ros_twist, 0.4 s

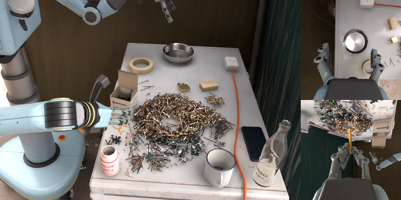R 552 -414 168, 54 66 -52, -80 59 -9, 5. L 676 240 200, 50 0 -86, 0 -100 0, 104. Camera 660 -1060 743, -4 78 -63, 100 7 2

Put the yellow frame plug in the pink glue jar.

right_twist: {linear: {x: -0.063, y: -0.121, z: 0.004}, angular: {x: 0.43, y: -0.15, z: -0.04}}
right_gripper: {position: 0.000}
left_twist: {linear: {x: 0.000, y: 0.000, z: 0.000}, angular: {x: 0.00, y: 0.00, z: 0.00}}
left_gripper: {position: 0.104}
